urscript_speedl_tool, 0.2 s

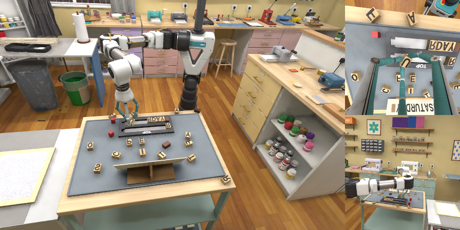R -184 647 733, 4 100 7, 96 -2 -26, 24, tips 0 -4 198, 22 12 199, -23 13 199. Base. Camera 721, 4 63 78, 100 -6 0

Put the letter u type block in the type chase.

speedl(in_tool([0.150, 0.115, 0.031, 0.10, 0.16, -1.18]), a=5)
rq_move(241)
set_thumb([0.000, 0.000, 0.000])
set_index([0.000, 0.000, 0.000])
set_middle([0.000, 0.000, 0.000])
set_base([0.000, 0.000, 0.00])
